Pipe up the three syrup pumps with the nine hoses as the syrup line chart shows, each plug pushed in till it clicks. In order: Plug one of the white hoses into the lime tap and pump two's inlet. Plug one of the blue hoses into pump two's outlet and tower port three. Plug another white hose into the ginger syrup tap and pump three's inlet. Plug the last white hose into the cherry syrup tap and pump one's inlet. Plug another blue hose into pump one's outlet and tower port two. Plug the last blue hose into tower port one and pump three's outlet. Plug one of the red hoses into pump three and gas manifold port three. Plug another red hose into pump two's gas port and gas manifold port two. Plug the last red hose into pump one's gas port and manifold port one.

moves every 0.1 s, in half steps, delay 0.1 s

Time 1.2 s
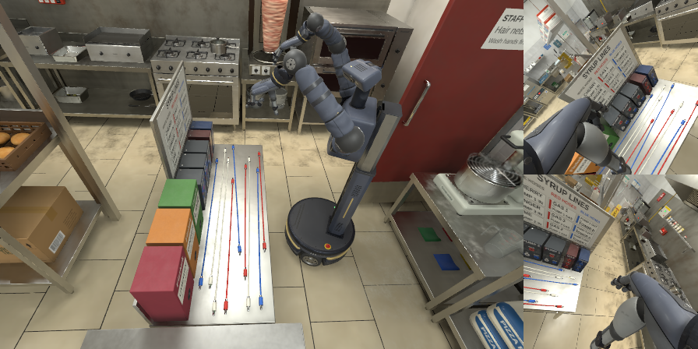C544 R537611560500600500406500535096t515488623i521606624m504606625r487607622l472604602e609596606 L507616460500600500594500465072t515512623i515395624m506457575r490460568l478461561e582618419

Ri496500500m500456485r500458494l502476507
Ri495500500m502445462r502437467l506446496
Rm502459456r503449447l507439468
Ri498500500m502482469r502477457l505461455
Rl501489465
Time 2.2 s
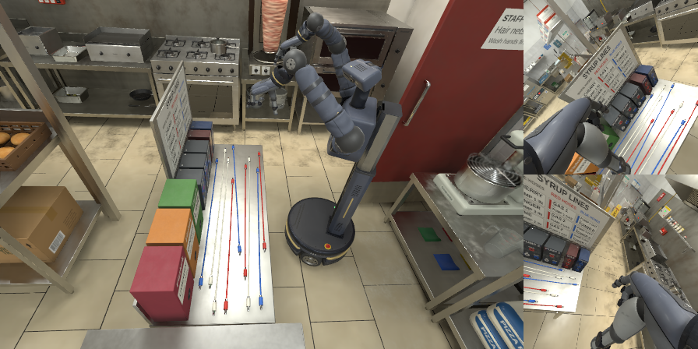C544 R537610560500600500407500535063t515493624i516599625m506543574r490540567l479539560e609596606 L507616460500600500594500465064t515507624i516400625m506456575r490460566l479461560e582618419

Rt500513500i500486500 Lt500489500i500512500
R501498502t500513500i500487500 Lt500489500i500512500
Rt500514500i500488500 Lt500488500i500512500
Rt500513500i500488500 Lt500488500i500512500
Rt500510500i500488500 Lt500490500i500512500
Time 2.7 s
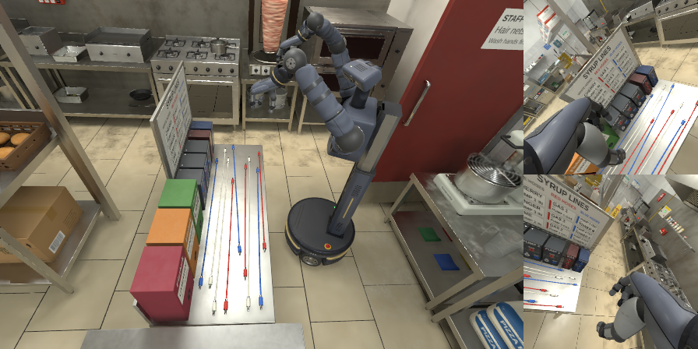C544 R537610560500600500406500535031t515515624i516578625m506543574r490540566l479539560e609596606 L507616460500600500594500465034t515488625i516421625m506456575r490460566l479461560e582618420

Rt500509500i500495500 Lt500491500i500507500
R500496500t500503500i500496500 L501494502t500491500i500505500
R500486500t500503500i499497500e500486500 L501486502t500496499i500507499m500500499r500500499e500486500
R502474499t500501500i500498500e501472502 L500474500t500500499i499501500r499500500e500474497
R501462502t501515496i501485496m500500499r500500498l500500499e501462502 L500462500t500494499i500506499r500500499e500462500
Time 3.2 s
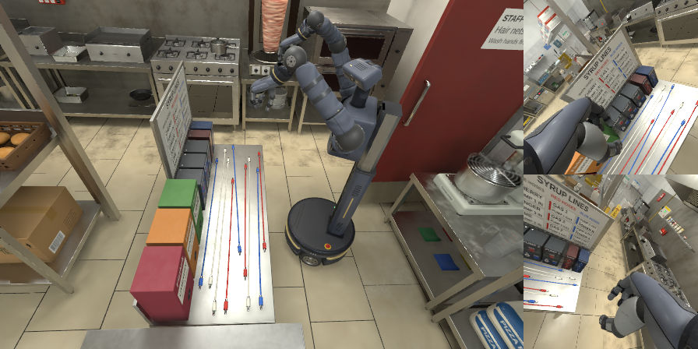C544 R537607560500600500406500535017t515524624i515569625m506543574r490540566l479539560e609595606 L507613460500600500594500465016t515476624i516433625m506457574r490460566l479461559e582616420

R501454502t500503499i500497499m500500501r500499500l500499500e500460497 L503452500t502477494i503520493m500500498r500500498l500500498e500456503
R500452500t501514496i502486496m500500499r500500498l500500499e499458496 L501450502t500498500i500499500m500500501r501500500l500501500e501454504
R500454500t499494502i499507502m500500501r500500501l500500501e500458497 L500454500i499493502r500500501l500500501e500456503
R500456500e500458500 L500458500t499511503e500458500
R500458500e500458500 L500460500e500460500
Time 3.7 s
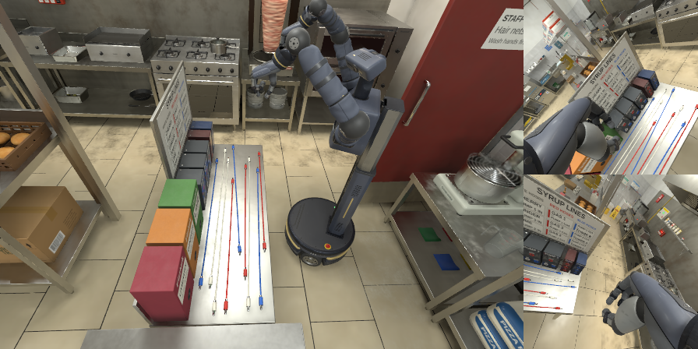C544 R537595560500600500407500535005t515532623i516561624m506543574r490540565l479539559e609584605 L507601460500600500594500465010t515471623i516435625m506457574r490460566l479461559e582604421

R500460500e500460500 L500460500e500460500
R501460502e500460500 L500458500e500460500
R501460502e500460500 L501458502e500460500
R500460500e500460500 L501460502e500460500
R500462500e500460500 L500462500e502462499
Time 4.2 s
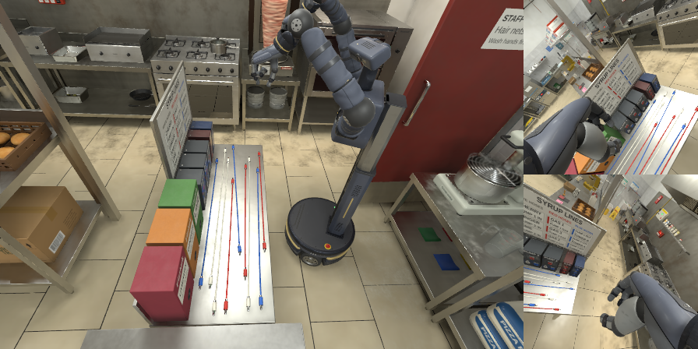C544 R537583560500600500407500535014t515527624i515567625m506543574r490540566l478539560e609573605 L507589460500600500594500465014t515473624i516433626m506457575r490460566l479461560e582593421

R500462500e500460500 L500462500e502462499
R500460500e500460503 L500462500e502462499
R501458502e500458500 L500458500e500460500
R501460502e501460502 L500460500e500460500
R500470500e500462506 L501468502e500466494
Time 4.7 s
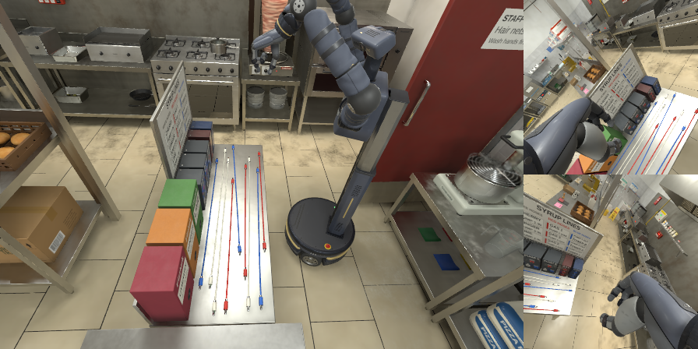C544 R537572560500600500407500535014t515527624i515567625m506543574r490540566l478539560e609561605 L507578460500600500594500465014t515473624i516433626m506457575r490460566l479461560e582582421

R500482500e499470508 L501482502e501478492
L500494500
hold
hold
hold
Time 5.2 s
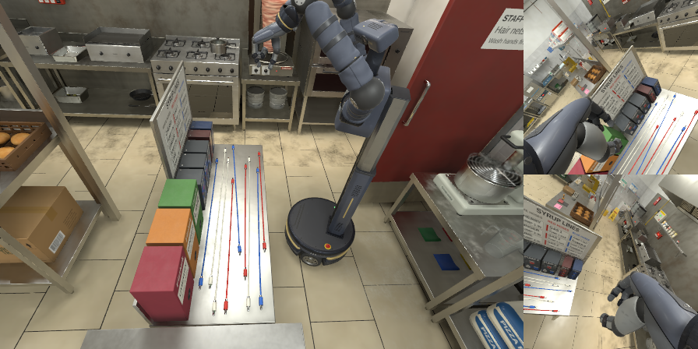C544 R537569560500600500407500536014t515527624i515567625m506543574r490540566l478539560e609556606 L507575460500600500594500465014t515473624i516433626m506456575r490460566l479461560e582577420

hold
B500500501
B500500505
B500500512
B500500520
L502498496 B500500528
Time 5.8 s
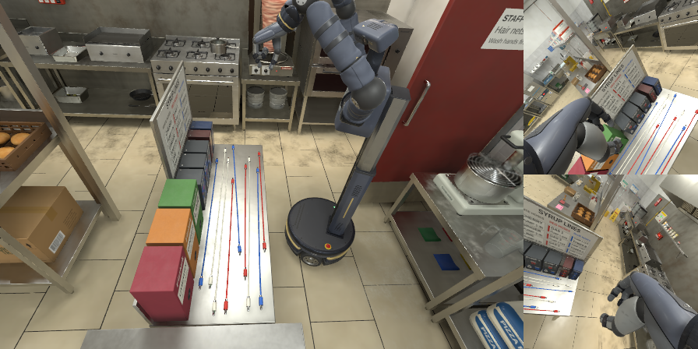C544 R537569558500600500406500534014t515527624i515567625m506543574r490540566l478539560e607556605 L508575458500600500594500466014t515473624i516433626m506456575r490460566l479461560e584577419

B500500536
R502498496 B500500542
B500500548
L502500499 B500500554
B500500560
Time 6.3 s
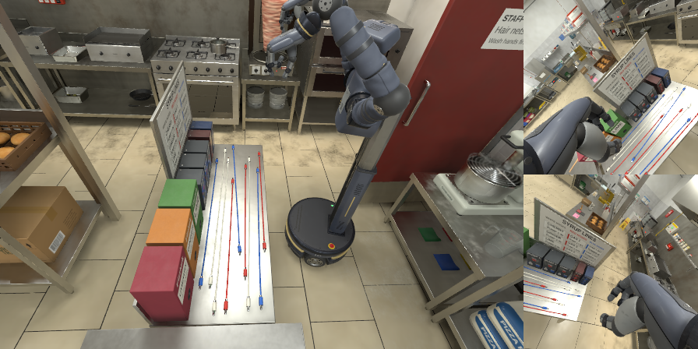C544 R533569542500600500402500520014t515527624i515567625m506543574r490540566l478539560e597555599 L520575440500600500598500480014t515473624i516433626m506456575r490460566l479461560e600577411

R502500499 B500500565
B500500569
B500500573
B500500576
L503498500 B500500579
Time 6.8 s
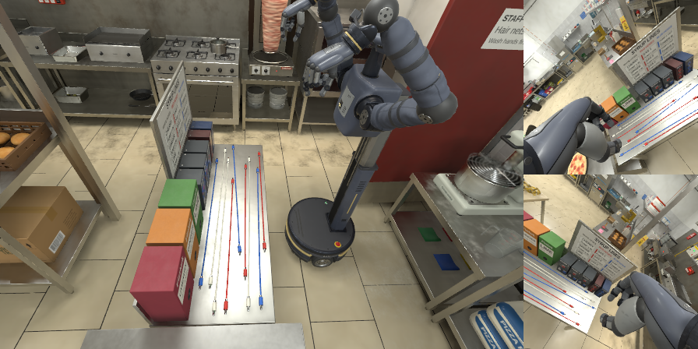C544 R533569514500600500400500495014t515527624i515567625m506543574r490540566l478539560e580555585 L546575411500600500600500505014t515473624i516433626m506456575r490460566l479461560e631577404

B500500581
B500500582
B500500582
L501500502 B500500582
L501500502 B500500581
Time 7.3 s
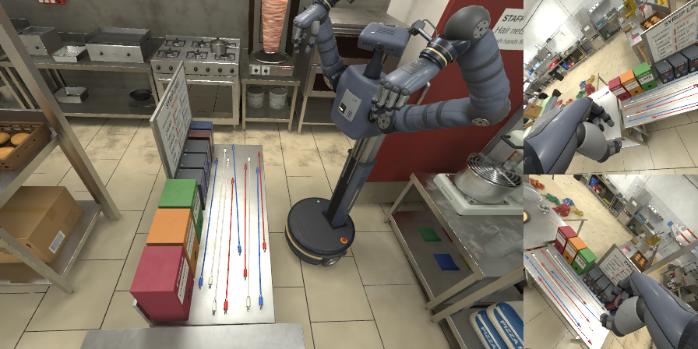C544 R543569481500600500407500464014t515527624i515567625m506543574r490540566l478539560e565555563 L586575387500600500593500536014t515473624i516433626m506456575r490460566l479461560e669577407

B500500579
B500500576
B500500573
B500500569
B500500565
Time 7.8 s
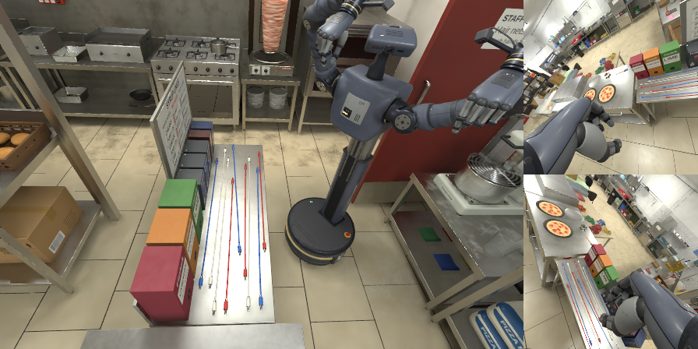C544 R561569454500600500421500438014t515527624i515567625m506543574r490540566l478539560e558555539 L631575377500600500579500562014t515473624i516433626m506456575r490460566l479461560e704577420

B500500560
B500500554
B500500547
L496500501 B500500541
B500500534
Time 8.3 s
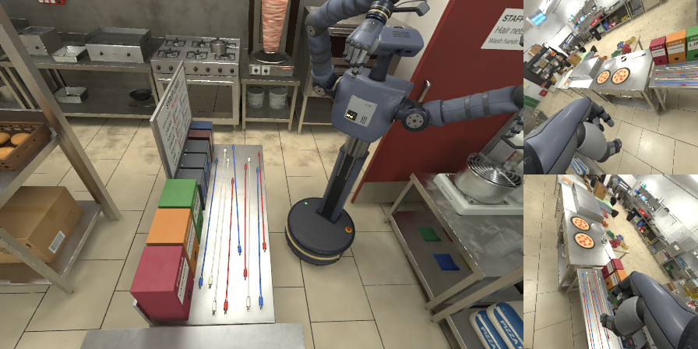C544 R579569437500600500437500423014t515527624i515567625m506543574r490540566l478539560e558555520 L665575378500600500563500577014t515473624i516433626m506456575r490460566l479461560e726577436

R496500501 B500500527
B500500520
L496498501 B500500513
R497500503
B507500500
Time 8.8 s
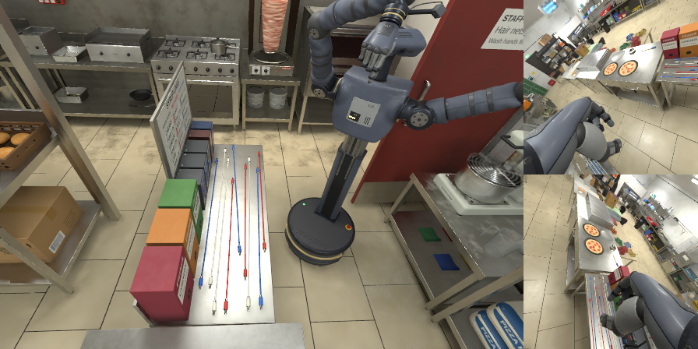C544 R588569432500600500444500417014t515527624i515567625m506543574r490540566l478539560e559556512 L678575380500600500555500583014t515473624i516433626m506456575r490460566l479461560e734577444

B518500499
B530500499
B542500499
B551500500
B557500500
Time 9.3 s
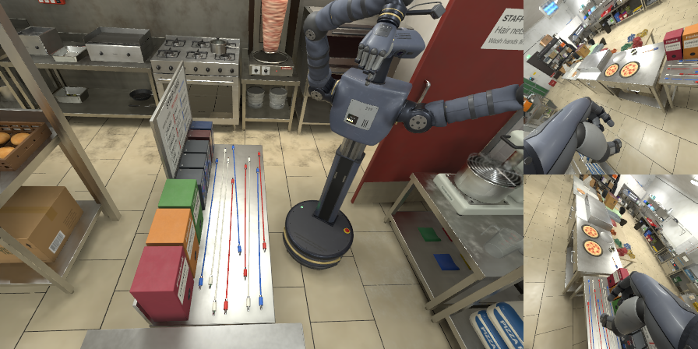C544 R582568423500600499444499417014t515527624i515567625m506543574r490540566l478539560e552555502 L672574372500600499555501583014t515473624i516433626m506456575r490460566l479461560e728577434

B561500500
B562500500
B560500500
B556500499
B549500499
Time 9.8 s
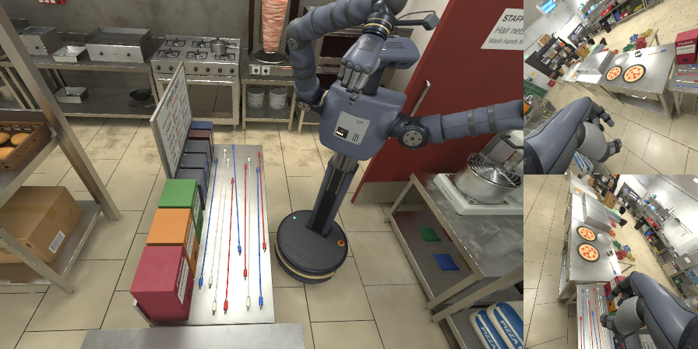C544 R563569394500600500444500417014t515527624i515567625m506543574r490540566l478539560e534556474 L653575343500600500555500583014t515473624i516433626m506456575r490460566l479461560e709577407

B540500500
B528500500
B516500500
B505500498
B500500493
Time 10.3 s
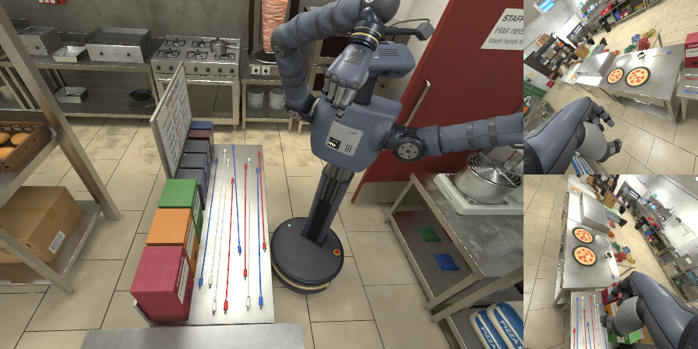C544 R551570377501600501444501417014t515527624i515567625m506543574r490540566l478539560e523556458 L641576325500600501556499583014t515473624i516433626m506456575r490460566l479461560e698577391

B499500484
B499500474
L491502492 B500500464
R490502495 L489502494 B500500456
B500500449
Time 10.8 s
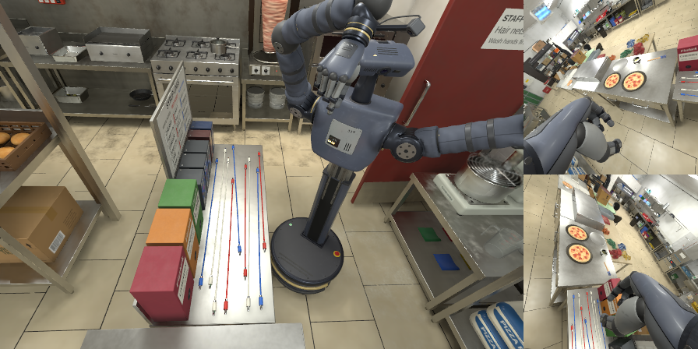C544 R546569383500600500438500421014t515527624i515567625m506543574r490540566l478539560e522555465 L631575325500600500562500579014t515473624i516433626m506456575r490460566l479461560e692577384

B500500442
R501498507 B500500436
B500500431
L497500500 B500500427
B500500424
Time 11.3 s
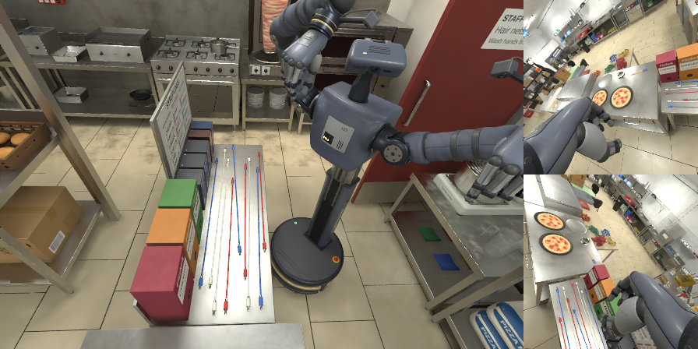C544 R526569400500600500422500437014t515527624i515567625m506543574r490540566l478539560e522556485 L596575323500600500578500563014t515473624i516433626m506456575r490460566l479461560e669577367

B500500422
L500498503 B500500420
B500500420
B500500421
B500500423
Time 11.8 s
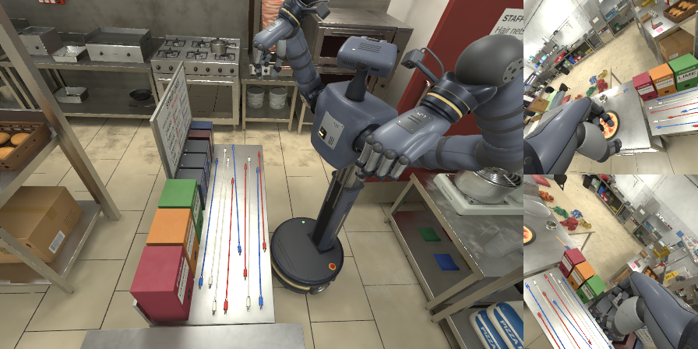C544 R507569427500600500407500464014t515527624i515567625m506543574r490540566l478539560e529556509 L551575333500600500593500537014t515473624i516433626m506456575r490460566l479461560e634577353

B500500426
B500500431
B500500436
B500500442
B500500449
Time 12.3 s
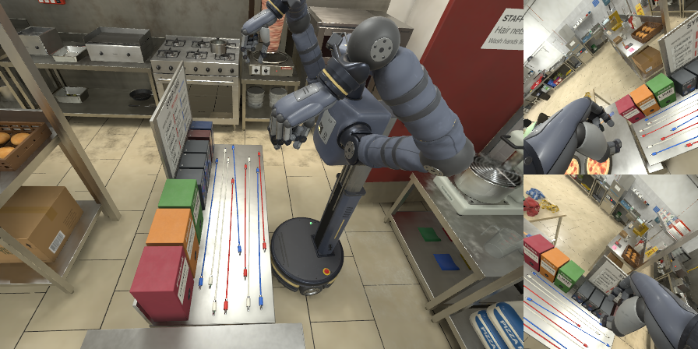C544 R498569456500600500400500490014t515527624i515567625m506543574r490540566l478539560e542556529 L515575354500600500600500510014t515473624i516433626m506456575r490460566l479461560e600577351

L503500500 B500500457
L503500497 B500500465
R502500496 B500500473
B500500482
L503500497 B500500492
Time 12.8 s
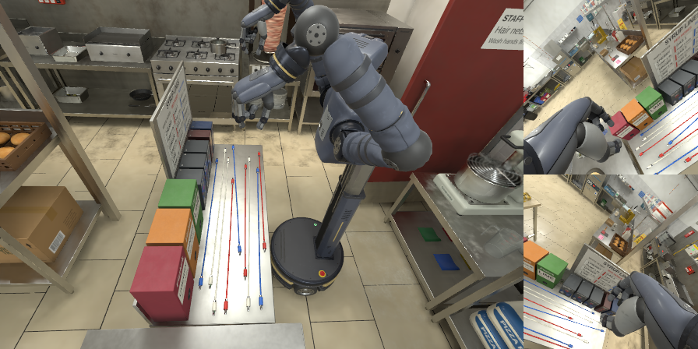C544 R496569474500600500400500506014t515527624i515567625m506543574r490540566l478539560e551556539 L497575370500600500600500494014t515473624i516433626m506456575r490460566l479461560e581577353

hold
hold
hold
R500500500
hold
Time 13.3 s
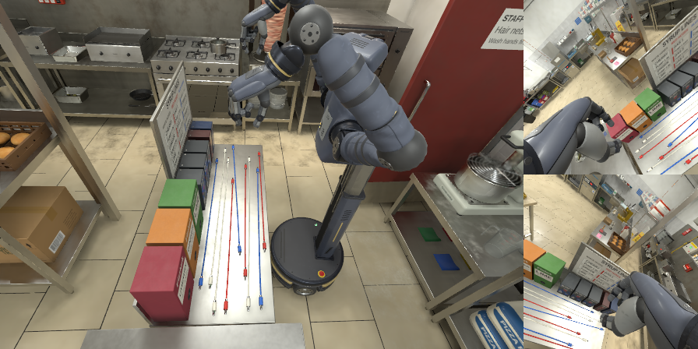C544 R497569475500600500400500507014t515527624i515567625m506543574r490540566l478539560e552556540 L496575371500600500600500493014t515473624i516433626m506456575r490460566l479461560e579577353

hold
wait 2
L500504497
L495516488500496497500
L488534476498492494500
L482558460497490490500e488526484
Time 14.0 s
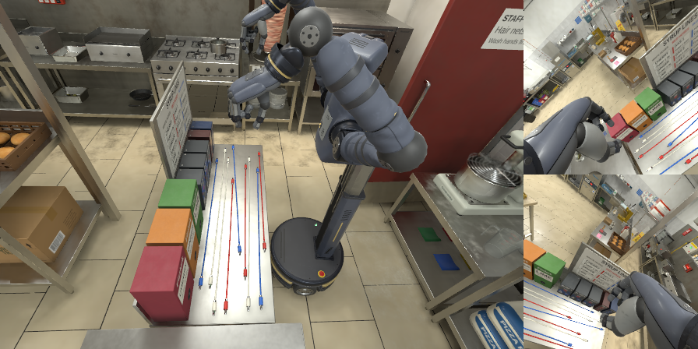C544 R497569475500600500400500507014t515527624i515567625m506543574r490540566l478539560e552556539 L496576370501600500600499494014t515473624i516433626m506456575r490460566l479461560e579578353

L478582447495486485500e483540475
L476606436496482483500e481548472
L480628428493480480500e484558469
L486650425489478475500e483570468
L493668427488478474500e485580468
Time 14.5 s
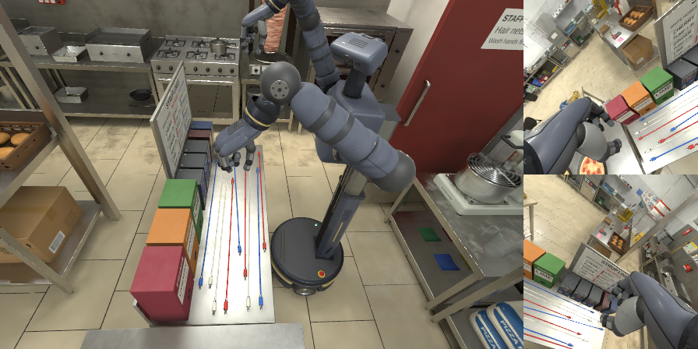C544 R497569475500600500400500507014t515527624i515567625m506543574r490540566l478539560e552556539 L491601354516599497598485509014t515473624i516433626m506456575r490460566l479461560e575589346

L504686431485480471500e490590469
L519698439482482470500e495598473
L534706450481484472500e503612476
L537694463479492476500e508614482
L529668472477502488500e515612493
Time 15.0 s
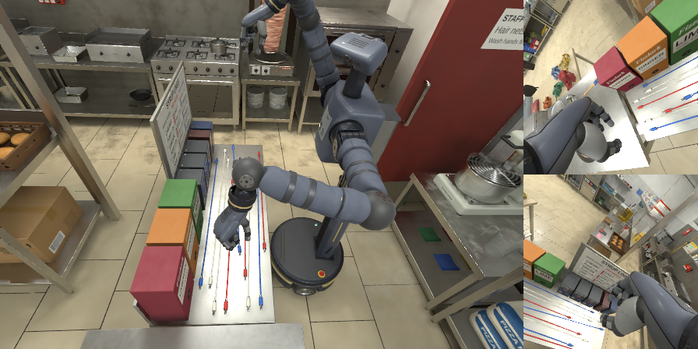C544 R496569475500600500400500507014t515527624i515567625m506543574r490540566l478539560e552555539 L495653336543590489587462530014t515473624i516433626m506456575r490460566l479461560e573615338

L520642483476512497500e521612500
L509620498476520502500e525610508
L498602507475522508500e526606515
L495590515476524512500e525604523
L492578525478524514500e526600530
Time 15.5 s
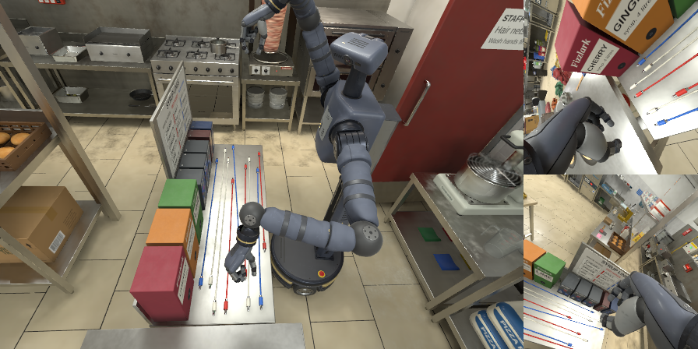C544 R497569475500600500400500507014t515527624i515567625m506543574r490540566l478539560e552556539 L499692332543583465589466529014t515473624i516433626m506456575r490460566l479461560e578645339

L493566532478522514500e526594536
L493552538478520514500e524586540
L494540542481518514500e524578543
L493530543483516514500e524568543
L494520542483514514500e521560543
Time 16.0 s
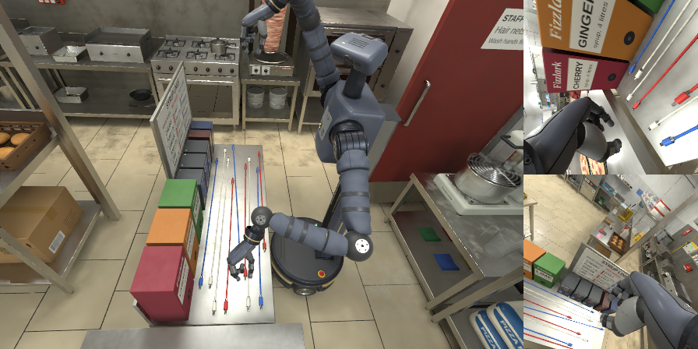C544 R497569475500600500400500507014t515527624i515567625m506543574r490540566l478539560e552556539 L496709340523578442597482515014t515473624i516433626m506456575r490460566l479461560e585670349

L494512539485512513500e520552541
L495504534486510512500e514544538
L490494525488508510500e509534532
L489488518489508509500e507526526
L492488512491506508500e506518519
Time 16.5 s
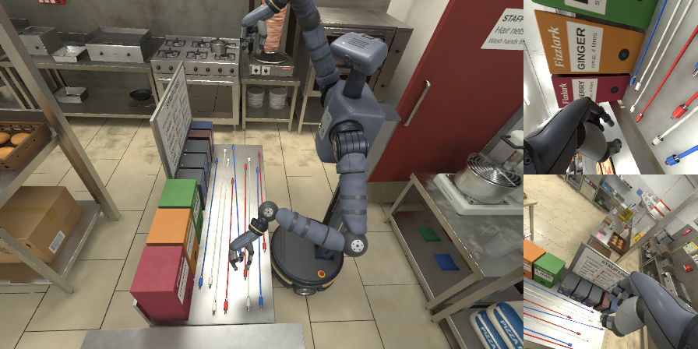C544 R497569475500600500400500507014t515527624i515567625m506543574r490540566l478539560e552556539 L494711349507571430600496506014t515473624i516433626m506456575r490460566l479461560e590684360

L495494507e503510510
L498498504498500501500
hold
hold
hold
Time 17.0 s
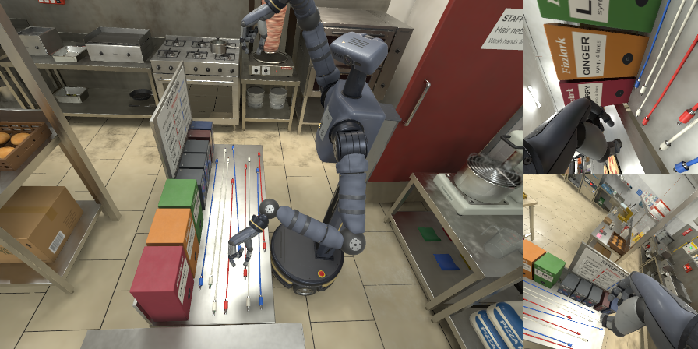C544 R497569475500600500400500507014t515527624i515567625m506543574r490540566l478539560e552555539 L492709351503568427600499504014t515473624i516433626m506456575r490460566l479461560e590686363

R500500500
R498504494497498500500
R494510487493498498500
R490516479489496499500
R488524471485494497500
R486528462478492495500
R486532454474492494500
